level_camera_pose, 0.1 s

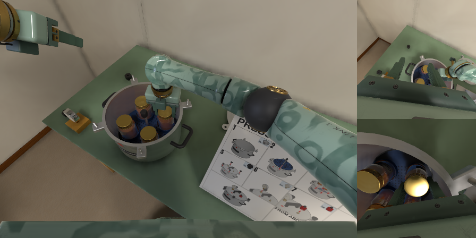R -50 517 376, 0 100 1, 99 0 -17, 55. L -272 225 379, 18 68 71, 97 0 -24, 59. Base. Head 0 56. Camera 619, 0 83 56, 100 0 0
R487629344500600501599500483055 L432556345518568571597500476059 B500500500 E500500

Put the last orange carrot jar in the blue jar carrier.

R487629343500600500599500483045
